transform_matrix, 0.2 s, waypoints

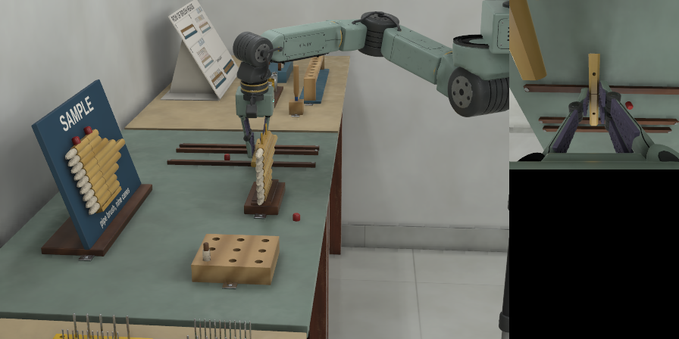R 726 -81 869, 1 -16 -99, 100 2 0, 15. Base. Camera 453 1819 1460, 14 -94 -32, -99 -14 -2
matrix: -0.022 1.000 0.009 0.726 0.986 0.023 -0.163 -0.081 -0.163 0.005 -0.987 0.869; gripper: 0.015
base: 0.000 0.000 0.000

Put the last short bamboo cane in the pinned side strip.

matrix: 0.048 0.996 0.072 0.727 0.988 -0.037 -0.149 -0.063 -0.146 0.078 -0.986 0.917; gripper: 0.000
